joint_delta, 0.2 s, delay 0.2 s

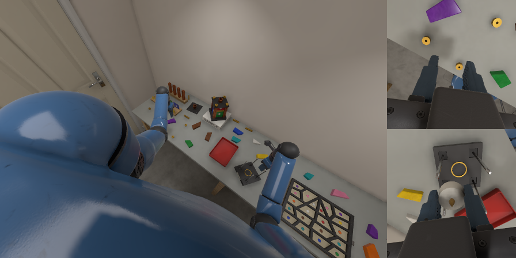R joints -3 12 101 0 -112 131, 498 -195 211, 0 -1 -100, -79 61 0, 36. L joints 34 34 61 1 -93 -20, 550 528 185, 5 1 -100, 25 -97 0, 38. Torso joints 831. Base. Camera 92 36 945, 48 28 -83, 51 -86 0

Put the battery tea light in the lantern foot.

R453515467506520602498 L500499502500499500500 B500500500
